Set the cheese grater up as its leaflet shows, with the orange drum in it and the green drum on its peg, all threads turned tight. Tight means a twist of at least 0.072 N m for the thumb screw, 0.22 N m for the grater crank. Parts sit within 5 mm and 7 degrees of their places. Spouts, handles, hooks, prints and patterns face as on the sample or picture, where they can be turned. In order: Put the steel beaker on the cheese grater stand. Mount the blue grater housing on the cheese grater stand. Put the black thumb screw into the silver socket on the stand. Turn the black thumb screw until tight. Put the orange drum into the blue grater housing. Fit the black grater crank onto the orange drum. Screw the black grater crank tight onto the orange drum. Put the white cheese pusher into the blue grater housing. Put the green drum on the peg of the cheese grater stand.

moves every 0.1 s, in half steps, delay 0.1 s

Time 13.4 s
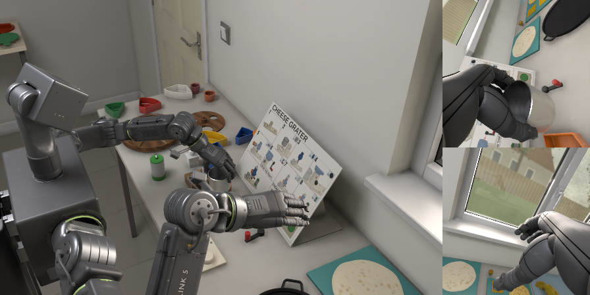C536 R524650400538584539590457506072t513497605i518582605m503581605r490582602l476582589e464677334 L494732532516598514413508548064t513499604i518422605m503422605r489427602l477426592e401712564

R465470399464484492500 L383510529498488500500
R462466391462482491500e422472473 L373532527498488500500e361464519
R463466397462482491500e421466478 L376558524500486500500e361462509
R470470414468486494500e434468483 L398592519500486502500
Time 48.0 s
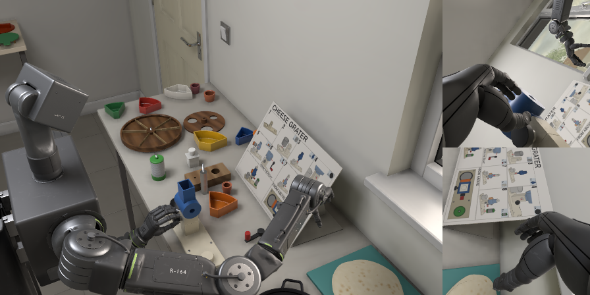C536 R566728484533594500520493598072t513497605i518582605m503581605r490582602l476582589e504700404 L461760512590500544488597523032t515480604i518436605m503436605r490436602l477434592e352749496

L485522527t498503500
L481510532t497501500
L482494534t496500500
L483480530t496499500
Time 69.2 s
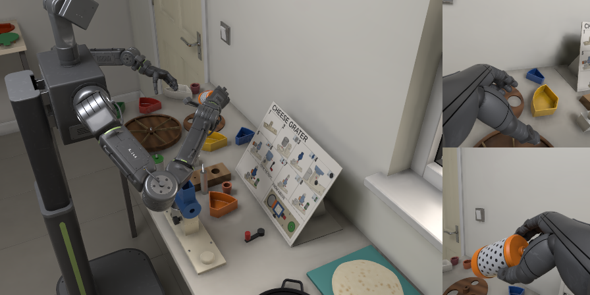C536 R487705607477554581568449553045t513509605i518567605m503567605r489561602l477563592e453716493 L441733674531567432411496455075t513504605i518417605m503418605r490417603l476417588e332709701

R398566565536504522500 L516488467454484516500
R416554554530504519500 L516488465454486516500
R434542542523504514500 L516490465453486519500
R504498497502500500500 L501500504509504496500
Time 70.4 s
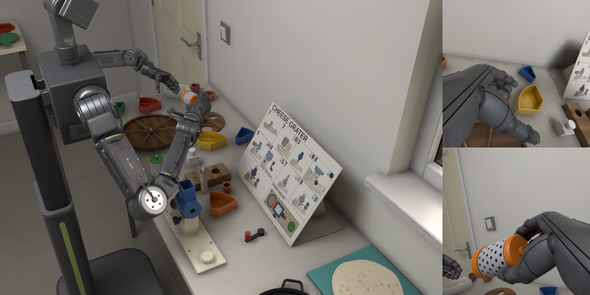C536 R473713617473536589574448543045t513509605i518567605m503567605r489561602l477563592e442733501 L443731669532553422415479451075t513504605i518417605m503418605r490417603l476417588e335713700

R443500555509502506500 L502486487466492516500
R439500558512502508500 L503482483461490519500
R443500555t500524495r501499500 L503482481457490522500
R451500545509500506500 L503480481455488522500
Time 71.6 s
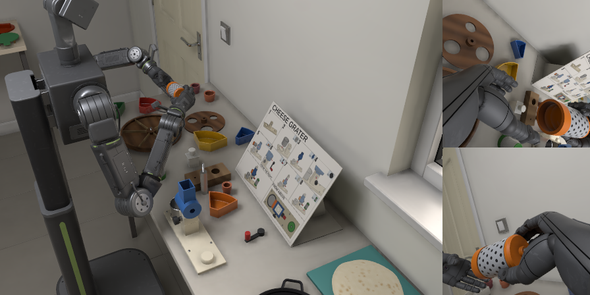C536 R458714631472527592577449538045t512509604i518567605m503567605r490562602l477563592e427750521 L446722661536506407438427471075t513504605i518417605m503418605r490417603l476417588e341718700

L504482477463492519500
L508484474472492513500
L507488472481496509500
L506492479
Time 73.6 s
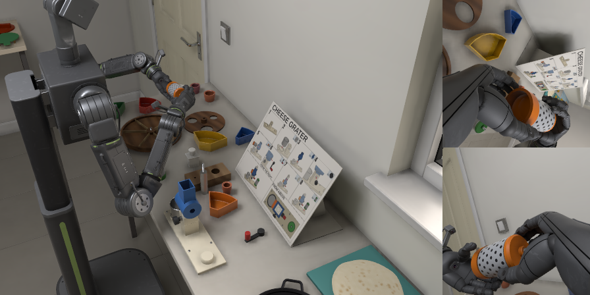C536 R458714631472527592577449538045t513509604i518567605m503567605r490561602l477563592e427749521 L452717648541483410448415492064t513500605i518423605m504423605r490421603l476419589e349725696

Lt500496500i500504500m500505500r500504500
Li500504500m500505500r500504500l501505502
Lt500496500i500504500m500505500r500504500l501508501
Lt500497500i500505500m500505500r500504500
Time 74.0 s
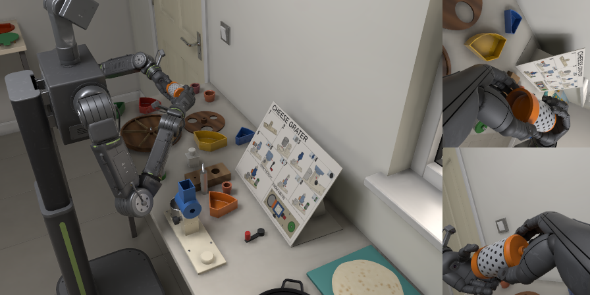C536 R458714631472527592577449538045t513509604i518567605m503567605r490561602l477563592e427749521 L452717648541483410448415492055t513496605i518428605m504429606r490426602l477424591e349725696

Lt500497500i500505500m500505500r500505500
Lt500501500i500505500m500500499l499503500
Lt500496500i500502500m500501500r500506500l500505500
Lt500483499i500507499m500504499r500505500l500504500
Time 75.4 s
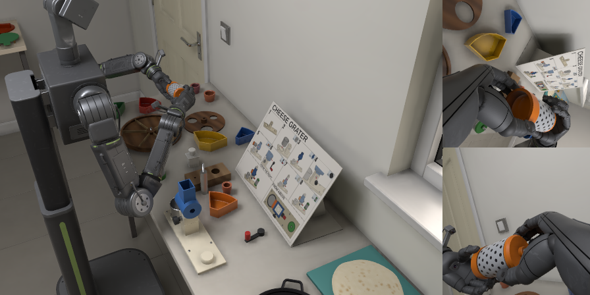C536 R458714631472527592577449538050t513507604i518569605m503569605r490563602l477564592e427750521 L452718648541483410448415492048t513492605i519432605m503431606r489437602l477436592e349725696

R508494478t500491500i500511500m500510500r500516500l500513499
R516492456500502500500t499492500m501509500r500515500l500512498
R526492432500508498500r500511500
R535492410501514494500l500504498
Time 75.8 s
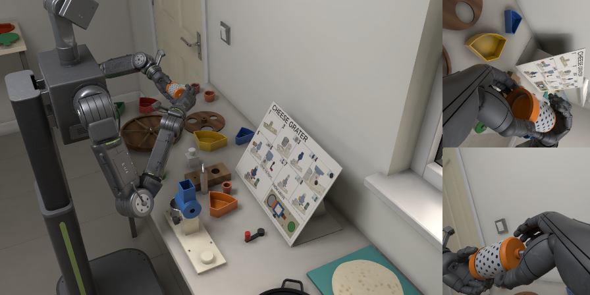C536 R460713629472527592577449538067t513499605i518579605m503578605r490577602l476577591e428748518 L452718648541483410448415492048t513492605i519432605m503431606r489437602l477436592e349725696

R541496391500522490500m500501500
R547498378499528486500t500501500
R550502371493530483500
R551502377484524480500t500503500i500497500m500497500r500498500l500497501
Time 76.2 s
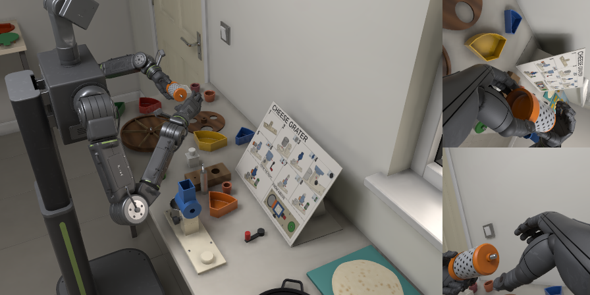C536 R466713614482528594579446530071t513497604i518580605m504580605r490581602l477578591e426742503 L452718648541483410448415492048t513492605i519432605m503431606r489437602l477436592e349725696

R545502402472512481500t500508500i500491500m500492500r500492500l500491501
R538502430462500482500t500512500i500488500m500488500r500489500l500488501
R531502458455492486500t500512500i500488500m500488500r500489500l499494500
R524502477451486489500t500511500i500495500m500493500r500490500l499497499
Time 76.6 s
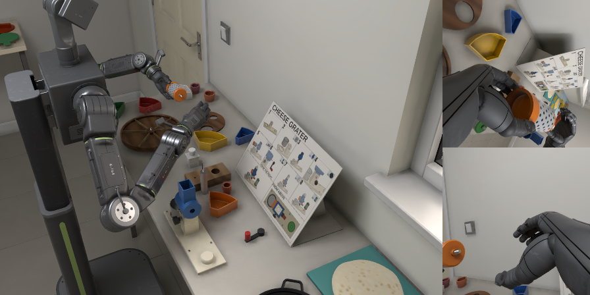C536 R474714597494540591576442530056t513504605i518573605m504574605r490574602l477569592e426728486 L452717648541483410448415492048t513492605i519432605m503431606r489437602l477436592e349725696

R519502491452482490500t500503500i500495500m500495500r500495500l500499500
R516504497452480492500t500503500m500496500r500496500
R514504501452480492500i500498500m500499500
R513504502452480492500t500509498i500495499m500497499
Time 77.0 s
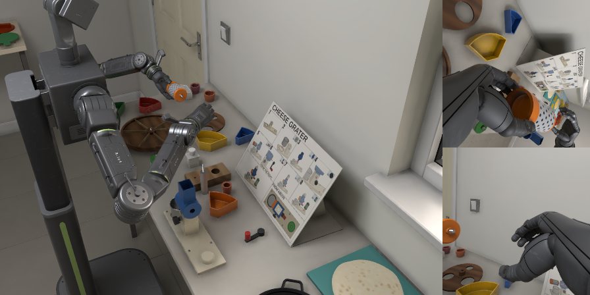C536 R478715594489563577569449551040t513513605i518565605m504565605r490566602l477566592e439710480 L452718648541483410448415492048t513492605i519432605m503431606r489437602l477436592e349725696

R513504504452478492500t500501500i500499500m500499500
R509502504452478494500t500508499i500495500m500497500
R507502507455478496500t500497501i500501501m500500501 Lt501470494i498518497m501512497
R505502507459480495500i500501500m500501500
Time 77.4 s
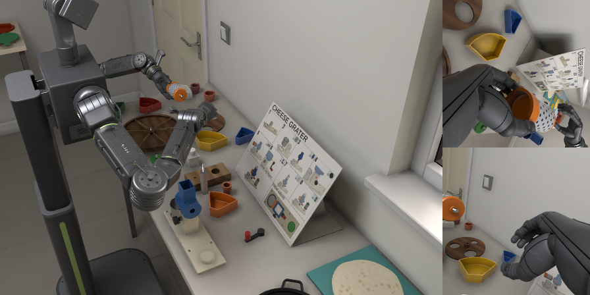C536 R480717594485581557561462570033t513517604i518562605m504563605r490564602l477566592e450702483 L452718648541483410448415492048t513492605i519432605m503431606r489437602l477436592e349725696

R505500505467484496500
R503500504475488496500
R500498502485492497500
hold
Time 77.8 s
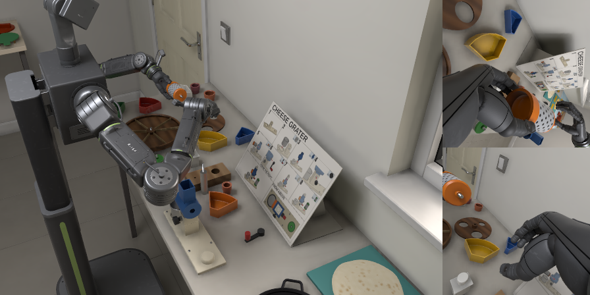C536 R481718595482590539553476581035t513515605i518563605m504564605r490564602l477566592e456705490 L452718648541483410448415492048t513492605i517432605m503431605r489438602l477436592e349725696

hold
hold
hold
hold
Lt500469493
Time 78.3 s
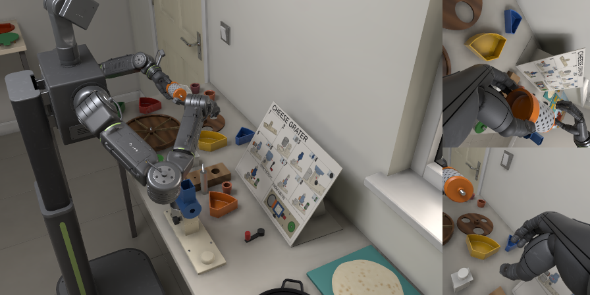C536 R481718595482592535551478583036t513515605i518563605m504564605r490564602l477566592e458705491 L452718648541483410448415492048t513492605i517432605m503431605r489438602l477436592e349725697

R498500500
hold
hold
R498500500
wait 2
B499496500
B497486500
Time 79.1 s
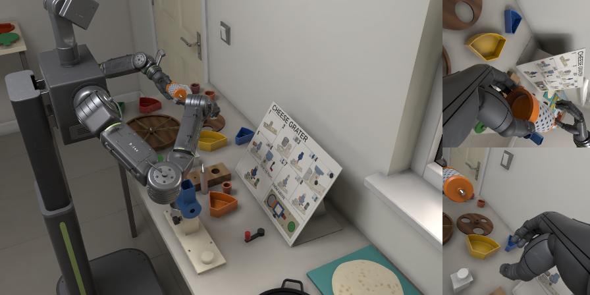C536 R481718595482592535551478583036t513515605i518563605m504564605r490564602l477566592e458705492 L452718648541483410448415492048t513492605i517432605m503431605r489438602l477436592e349725696

B495472500
B492459500
L503496483 B490449501
B489443501
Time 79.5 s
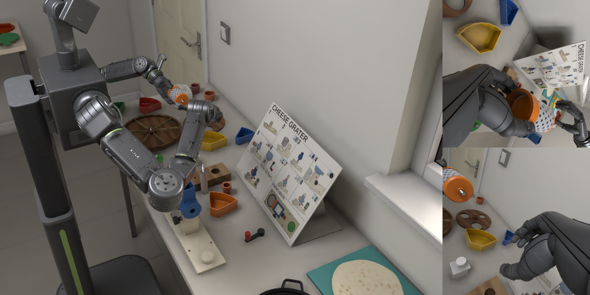C536 R485718583482592535551478583036t513515605i518563605m504564605r490564602l477566592e460705481 L455718636541483410448415493048t513492605i517432605m503431605r489438602l477436592e352725686

B489443501
B489448500
B491457500
B494469500
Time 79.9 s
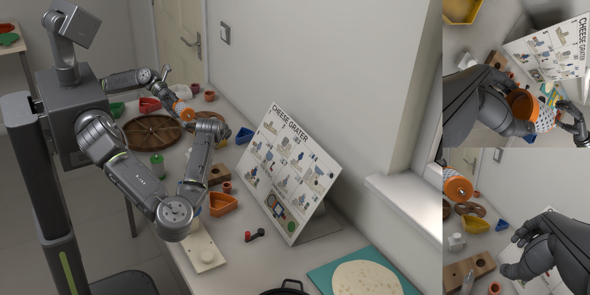C536 R491718558482592536551478583036t513515605i518563605m504564605r490564602l477566592e467705458 L462717611541484410448415492048t513492605i517432605m503431605r489438602l477436592e358725663

B497484501
B499492501
R496498509 B499486500
B497472500
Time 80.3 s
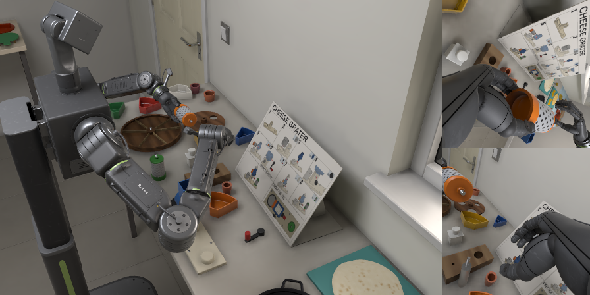C536 R493718553482592535550478584036t513515605i518563605m504564605r490564602l477566592e470706450 L463718606541483410448415492048t513492605i517432605m503431605r489438602l477436592e360725654

B495458501
R504500475502500502500 B494448502
B493443501
B493444501
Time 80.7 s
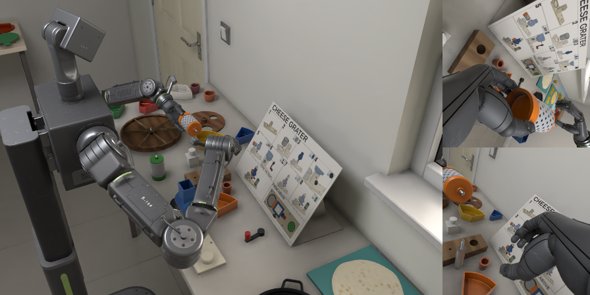C536 R499718535482592535550478584036t513515605i518563605m504564605r490564602l477566592e474705434 L469717587541484410448415492048t513492605i517432605m503431605r489438602l477436592e366725639

B494449501
B495458502
B497470501
B498484500
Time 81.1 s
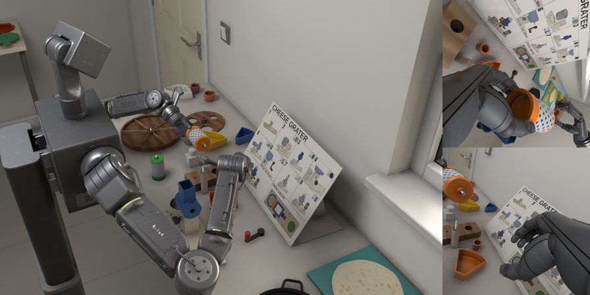C536 R506718516481592535550478584036t513515605i518563605m504564605r490564602l477566592e483705414 L476717568542484411448415491048t513492605i517432605m503431605r489438602l477436592e372725618

hold
R495498507
hold
hold
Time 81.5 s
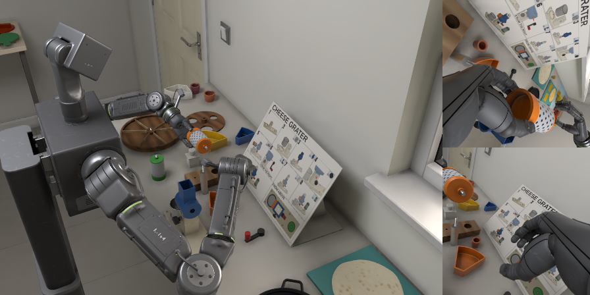C536 R506718515481592535550478584036t513515605i518563605m504564605r490564602l477566592e484706411 L476718567542483411448415492048t513492605i517432605m503431605r489438602l477436592e373725614

hold
hold
hold
hold
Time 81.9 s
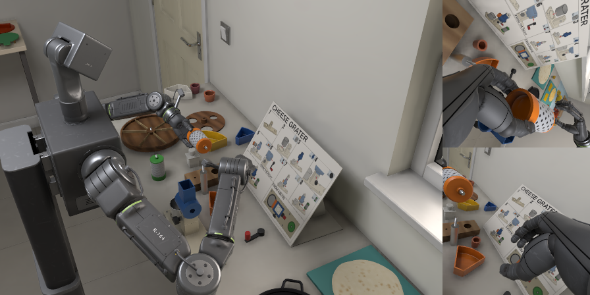C536 R507718514481592535550478584036t513515605i518563605m504564605r490564602l477566592e484705410 L477717566542483411448415492048t513492605i517432605m503431605r489438602l477436592e373725614

R498502502
R505516503497494496500
R513536504495486493500
R523562506490476490500
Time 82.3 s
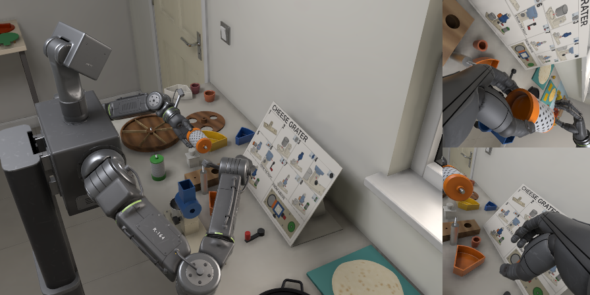C536 R507719514481592534549479585036t513515605i518563605m504564605r490564602l477566592e484706410 L476717566542483411448415492048t513492605i517432605m503431605r489438602l477436592e373725614

R534584510487470486500
R539600513485464482500
R543610515482460481500
R545614514482458479500
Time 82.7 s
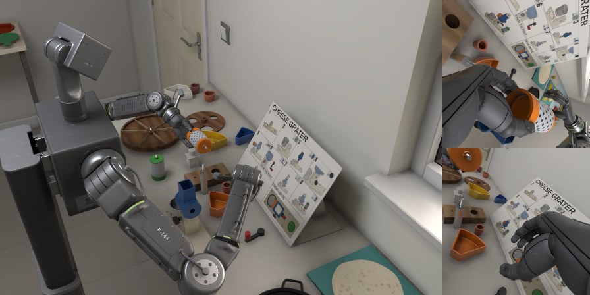C536 R513732516483595525533481593036t513515605i518563605m504564605r490564602l477566592e485710415 L477718566542483411448415492048t513492605i517432605m503431605r489438602l477436592e373725614

R545616514480458479500
R545618514482458479500
R545616514482458479500
R543612513482460479500
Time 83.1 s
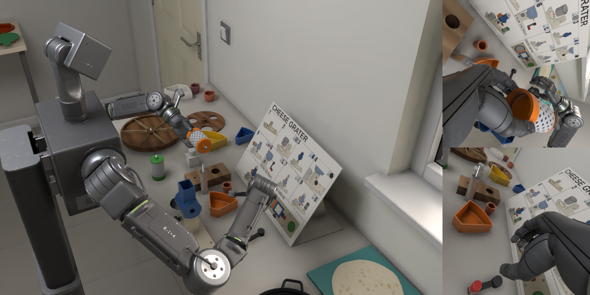C536 R520751518489599512509489599036t513515605i518563605m504564605r490564602l477566592e488717424 L477718566542483411448415492048t513492605i517432605m503431605r489438602l477436592e373725614

R539602511482464481500
R530582509487470484500
R521562506490478488500
R513538504494486491500
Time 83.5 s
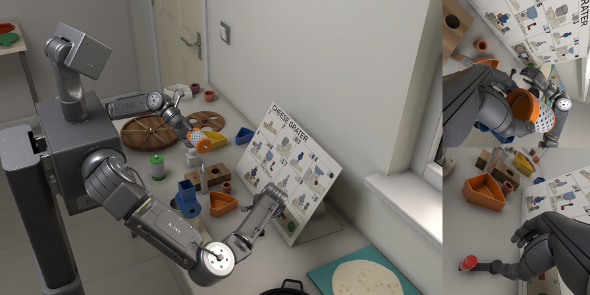C536 R527767519497600502489497599036t513515605i518563605m504564605r490564602l477566592e490722434 L477718567542483411448415492048t513492605i517432605m503431605r489438602l477436592e373725614

hold
R502506500
hold
hold
hold
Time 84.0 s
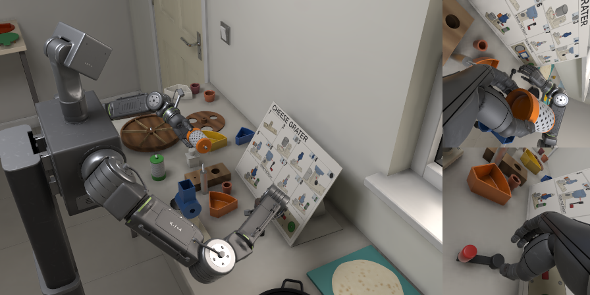C536 R528770520500600500485500599036t513515605i518563605m504564605r490564602l477566592e490723438 L476718566542483411448415492048t513492605i517432605m503431605r489438602l477436592e373725614

R498514498
R498530498
R498546498 Lt500469494i500517497m500512497r501502500
R500550498
R499550496
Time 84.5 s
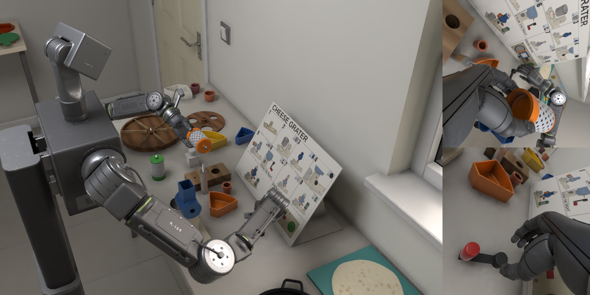C536 R528774520500600500485500599036t513515605i518563605m504564605r490564602l477566592e490724438 L476718566542483411448415492048t513492605i517432605m503431605r489437602l477436592e373725614

R500546498t500504500i500498500m500497500r500497500l500498500
R497532496t500506500i500495500m500495500r500494500l500496500
R498518498
Rt500505500i500495500m500495500r500494500l500496500
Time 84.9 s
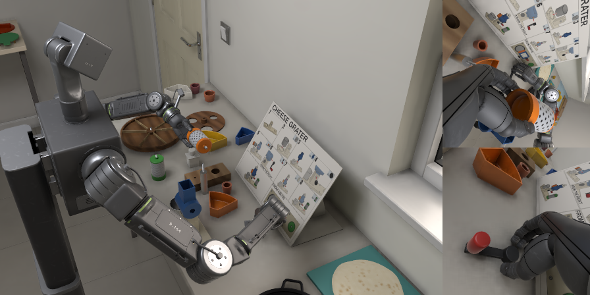C536 R529781519500600500485500599031t513518605i518562605m504562605r490562602l477564592e488726440 L477718566542483411448415492048t512492605i518433605m503431605r490437602l477436592e373725614

Rt500505500i500495500m500495500r500494500l500496500
Rt500505500m500495500r500494500l500496500
Rt500505500i500495500m500495500r500494500l500495500
Rt500499500i500501500m500497500r500494500l500495500
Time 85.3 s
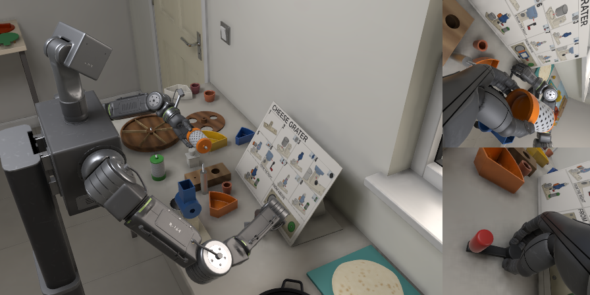C536 R529782519500600500485500599020t513523605i518556605m504556605r490554602l477559592e488727440 L476718566542483411448415492048t512492605i518433605m503431605r490437602l477436592e373725614

Rt500509497i500496499m500498499r500497500l500494500
Rt501518494i499492497m500497498 Lt502469493
Rt502521493i499490497m500496498
Rt501515495i499492497
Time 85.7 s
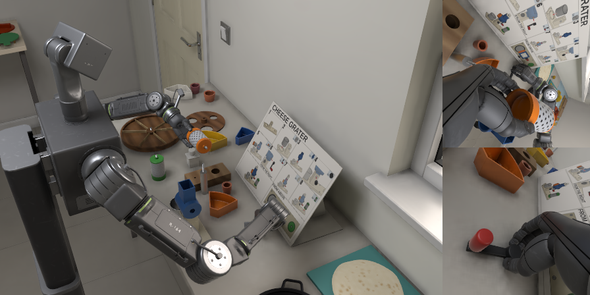C536 R529782519500600500485500599017t513525604i518555605m503555605r490550603l477553592e488727440 L476718566542483411448415492048t512492605i518433605m503431605r490437602l477436592e373725614

Ri500491498m500494498l500499500
R498496498 L498500502
R498482500500502502500t501513496 L498506521
R498466502501506506500 L496514545
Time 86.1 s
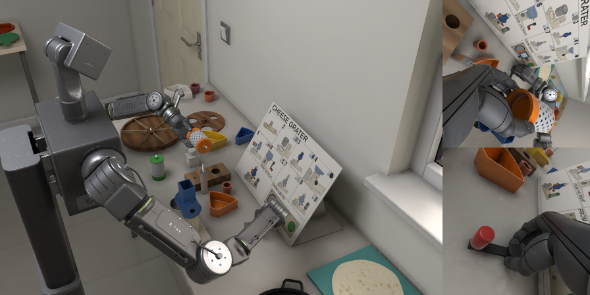C536 R529782519500600500485500599016t513527604i518556605m503555605r490550603l477552592e488727440 L476718567542483411448415492048t512492605i518433605m503431605r490437602l477436592e373725614

R499456506504510513500 L495526576
R500454510508516523500 L494536603
R501454514512522530500 L494540615
R501454516515526536500 L495540617t503469494i498517497
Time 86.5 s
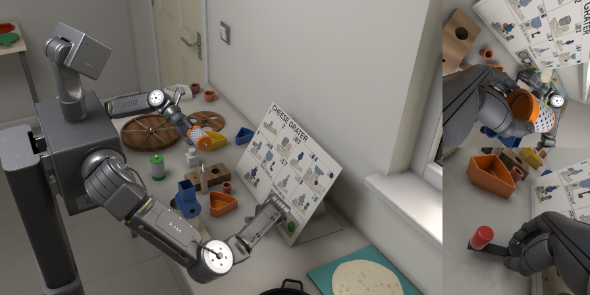C536 R528777520494600502489497599016t513526604i518555606m503555605r490550603l477551592e489725440 L476721576541483411448415492048t512492605i518433605m503431605r490437602l477436592e371724614

R501454518517528538500 L496534600
R501454518517528540500 L496526578
R499454518517528540500 L496516547
R499454516517528540500
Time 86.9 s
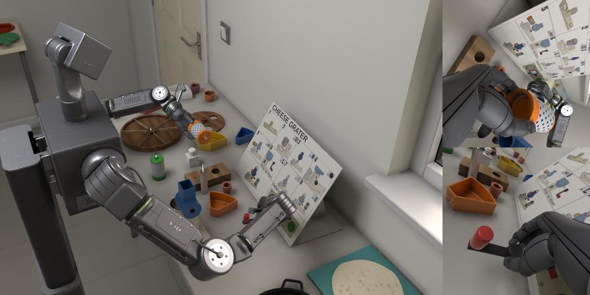C536 R528770524476596512505489599016t513526604i518555606m503555605r490550603l477551592e489725441 L476727593541483411448415492048t513492605i517432605m503432605r490437602l477436592e371724614

R499454516517528540500
R499456516517528540500
R499456516518528542500
R499456516517528540500e498502498 Lt500469493i500517497m501512497
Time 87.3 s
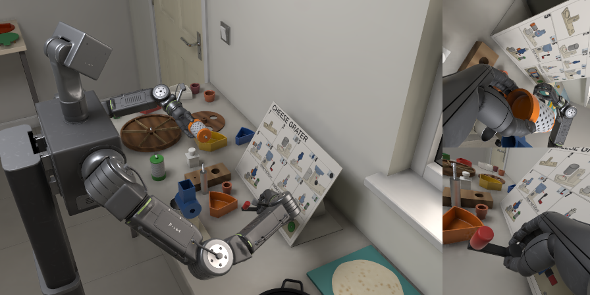C536 R528762527459587526523483596016t513526604i518555606m503555605r490550603l477551592e489726442 L475728596541483411448415492048t514492605i517432605m503432605r490438602l477436592e371724614

R499458516515526538500
R499462514514524534500
R498470511511520528500
R497476509510516521500i499490497
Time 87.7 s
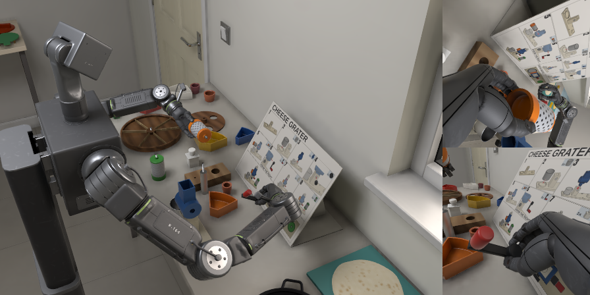C536 R527756530446575539540482590016t513526604i518555606m503555605r490550603l477551592e489727441 L475728596542483411448415492048t513492605i517433605m503432605r490437602l477436592e371724614

hold
hold
hold
hold
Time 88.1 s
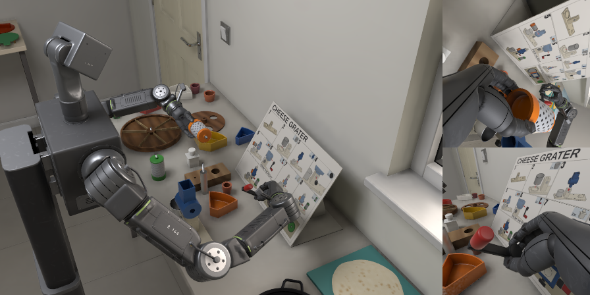C536 R527753532443568546548482586016t513526604i518555605m503555605r490550603l477551592e488727441 L475728596542483411448415492048t513492605i517433605m503432605r490437602l477436592e371724614

B499500500
B493496500
R498498498500500500500 B482488499
B470480498
